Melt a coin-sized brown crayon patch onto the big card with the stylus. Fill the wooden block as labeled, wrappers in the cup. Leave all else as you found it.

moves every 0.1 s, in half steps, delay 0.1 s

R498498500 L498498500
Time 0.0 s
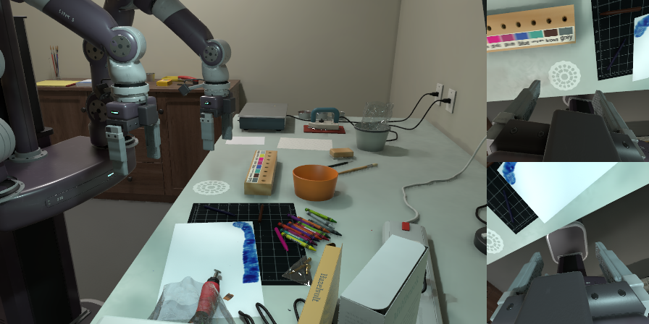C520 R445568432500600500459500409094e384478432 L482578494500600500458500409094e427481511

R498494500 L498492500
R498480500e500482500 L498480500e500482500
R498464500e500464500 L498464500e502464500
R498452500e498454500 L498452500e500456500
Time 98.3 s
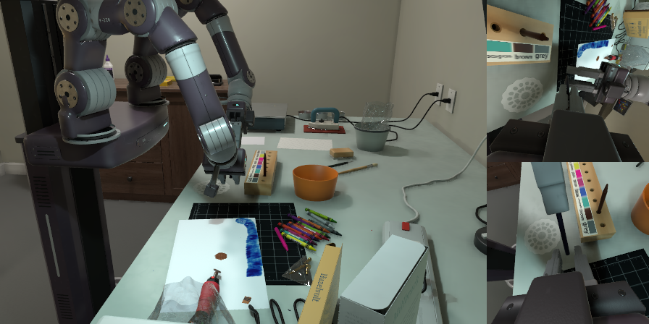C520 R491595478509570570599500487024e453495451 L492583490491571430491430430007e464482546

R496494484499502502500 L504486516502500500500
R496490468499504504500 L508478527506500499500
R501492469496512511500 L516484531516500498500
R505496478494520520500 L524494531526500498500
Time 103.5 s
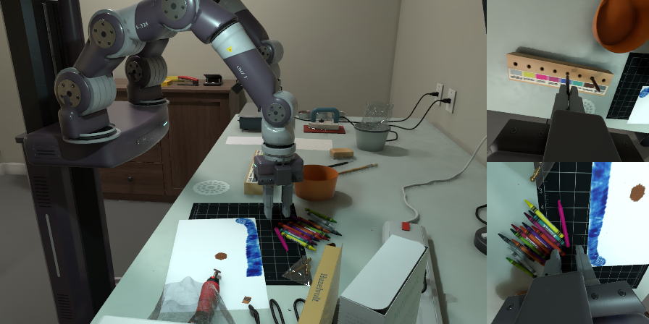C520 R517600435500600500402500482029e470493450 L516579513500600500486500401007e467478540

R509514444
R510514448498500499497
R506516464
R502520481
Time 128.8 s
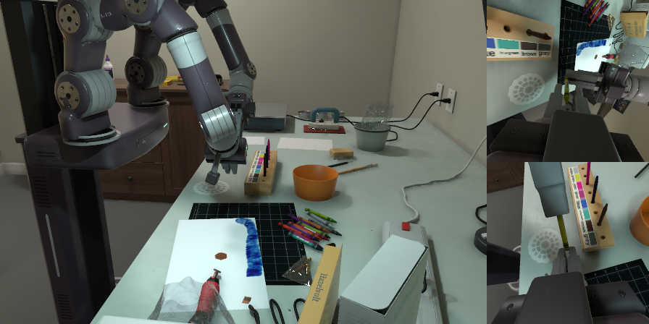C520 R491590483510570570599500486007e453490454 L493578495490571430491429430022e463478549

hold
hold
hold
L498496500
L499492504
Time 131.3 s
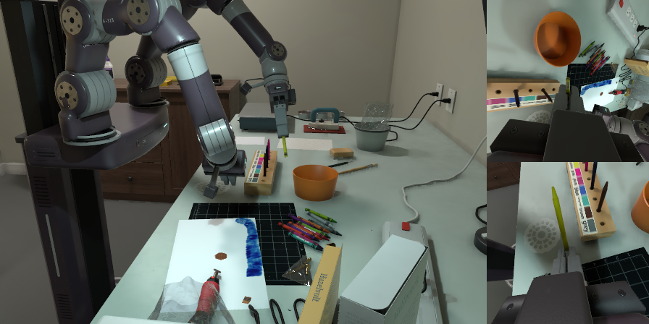C520 R491596477510571570599500486007e455494450 L528574495512585449491450414008e471480545

R498498500 L588516473519488483500
L554508483510492489500
L519500493
hold
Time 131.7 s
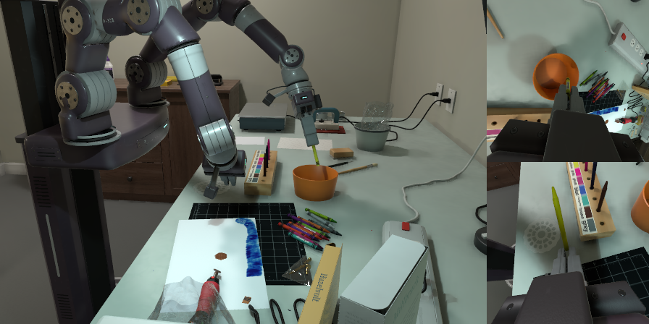C520 R491596477510570570599500486007e455494450 L545578489523589461493462408008e478489538

hold
L495524503
L493550504
L493558504
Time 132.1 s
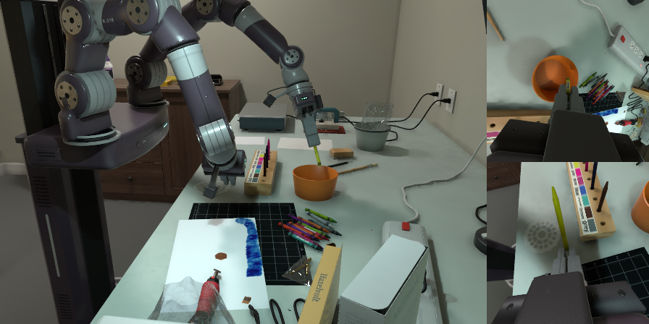C520 R490596477510570570599500486007e455494450 L545580489524589461493462408008e478489537

L492554502500500498516
L494532501
L497510503
hold
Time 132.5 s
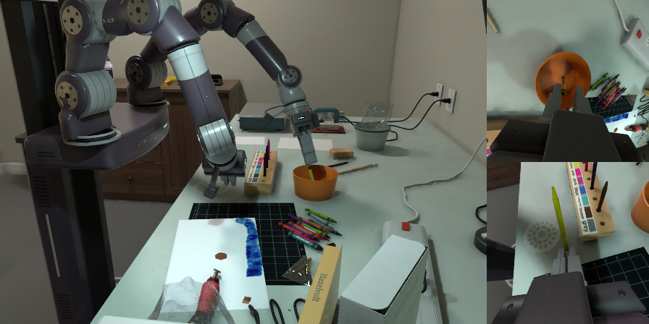C520 R491596477510570570599500486007e455494450 L544591489524589461493462408024e481495536

L497492503
L485462506499502502500
L468436512495504505500
L436442517488508509500
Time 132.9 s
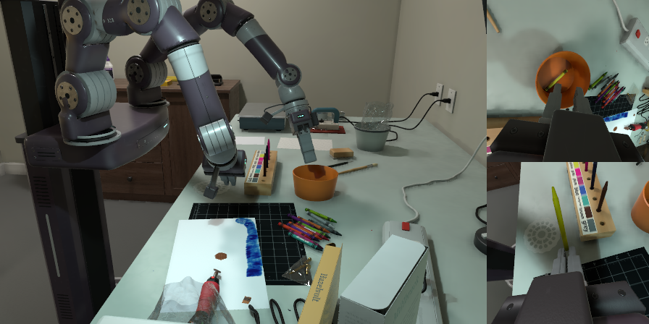C520 R491596477509570570599500486007e455494450 L543588490524589461493461408024e479492537

L408460520480512513503
L396472523477512516500
L394474521478514518500
L394474521478514518500
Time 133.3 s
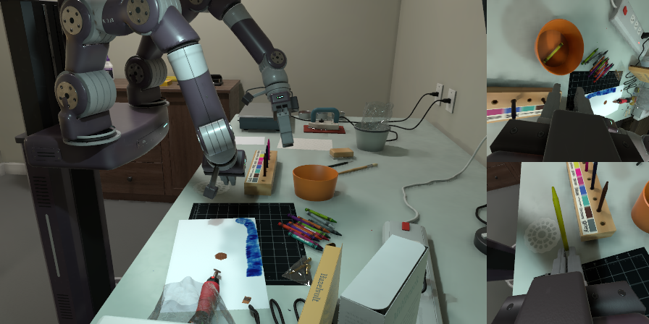C520 R490596477509570570599500486007e455494450 L526578494514585449491450414027e470481544

L394474521478514518503
L394474521478514518500
L399478518478514518500
L428500501485512514500
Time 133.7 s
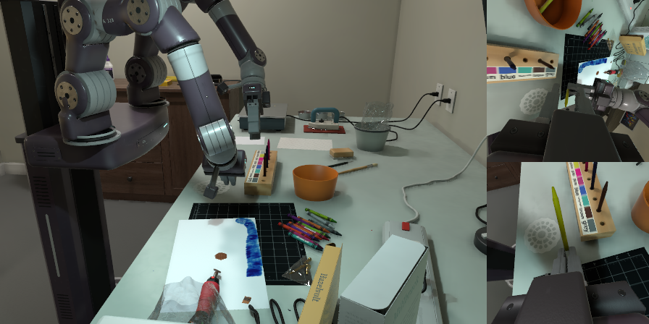C520 R490596477509570570599500486007e455494450 L501572499497575434490434426030e460475552

L459522485492508508500
L482520486
L493506496
hold
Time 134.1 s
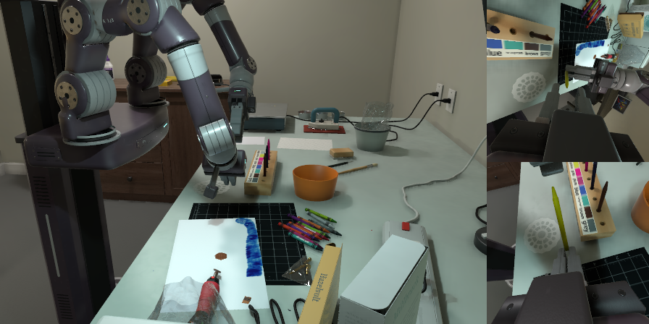C520 R491596477509570570599500486007e455494450 L494575497491571430490429430030e461477551

hold
L497512486500500500496
L495528472500500500492
L494534466
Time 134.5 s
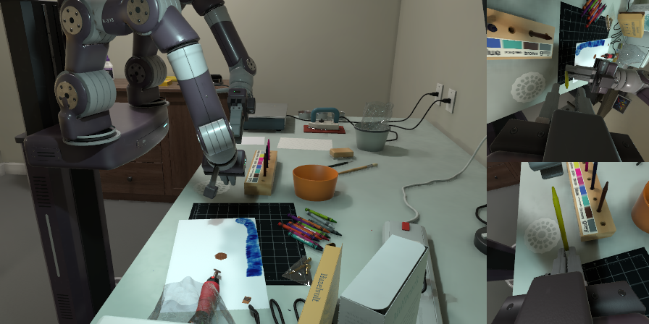C520 R490596478510570570599500486007e455494450 L493577495490571430490429430022e463479549

L494530468
L496518482
hold
hold
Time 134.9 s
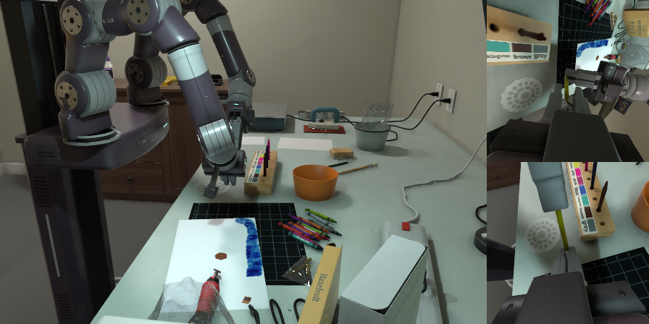C520 R491596477510570570599500486007e455494450 L492583490490571430490429430022e464482545

L499498502500500500485
hold
hold
hold
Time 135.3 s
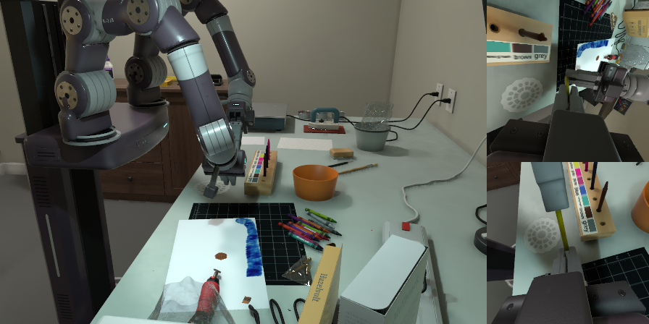C520 R491596477510570570599500486007e455494450 L492583490490571430490430430007e464482546

R499498502500500500518 L498498500498500500497
hold
hold
hold
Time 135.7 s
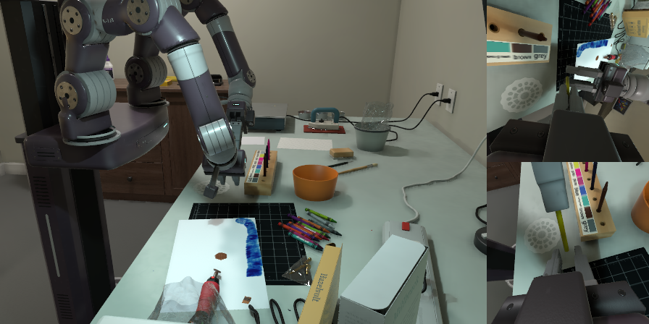C520 R491595478509570570599500486025e455494450 L492583490490571430490429430007e465482546

R497498497500500500505 L499496504
R498494482 L503486520504500499500
R496492468499502502500e504490481 L507476537508500498500e494490510
R500492467495512512500e503492487 L517482554518500498500e492472518
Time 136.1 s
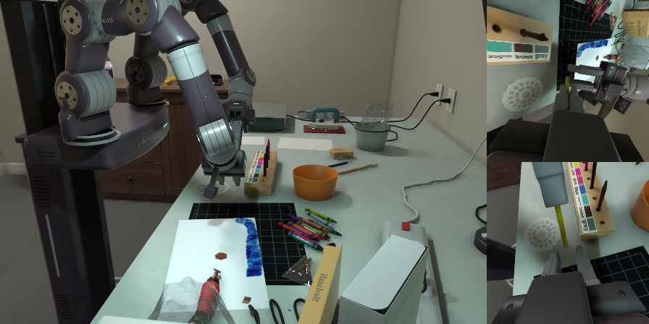C520 R490595476509570570599500486030e454494449 L493582491490571430490430429007e464481547

R510496471492520518504 L526494566530498495500
R513500476491524523500 L532502573538498495500
R514500480492526525500 L534502574540500495500
R514500482490526525500 L535500576540500495500
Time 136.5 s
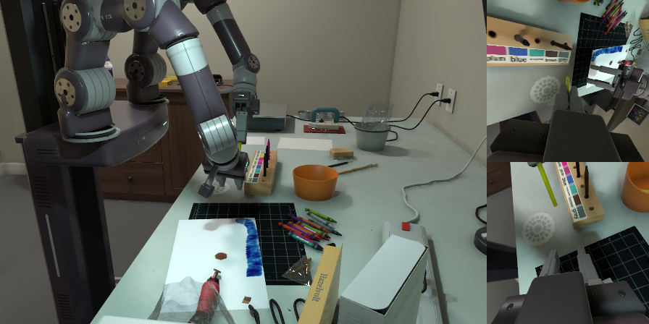C520 R492595468509575565595513471034e455492447 L499580506493585448489447416007e462474551

R516500482489528523503 L533500576540500495500
R514500482491528523500 L533500576540500495500
R514500482491528521500 L535500576540500495500
R514500482491528521500 L535498576542500494500
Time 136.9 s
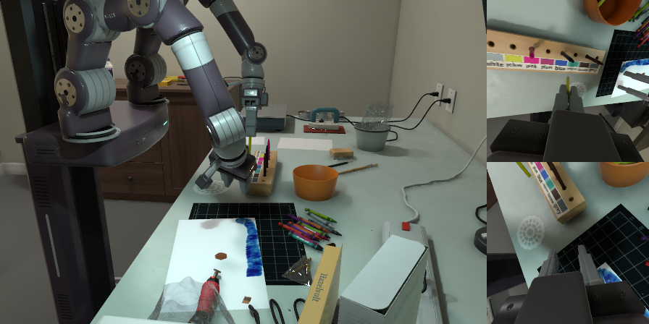C520 R495595465508580559585526454037e456491447 L505580520496595469487469406007e463472552

R514500482491528521504 L537496576539498493500
R514500482490530519500 L548496565532498494500
R514500482488530519500 L560496552522500497500
R516500482488530519500 L542498531514500497500
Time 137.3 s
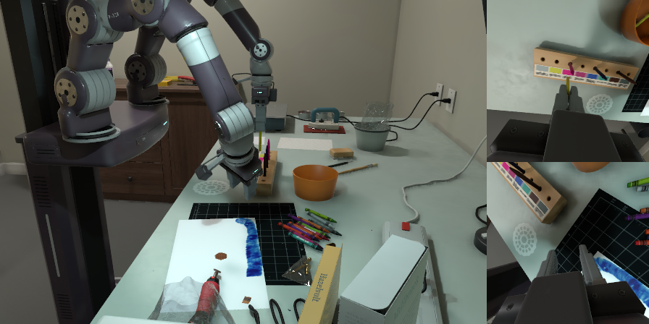C520 R499595461507585552568534435041e458490448 L514579535499600494486494401007e465473552

R514500482490530519503 L515498513
R512498483490532517500
R514498480489532515500
R514500482489532515500
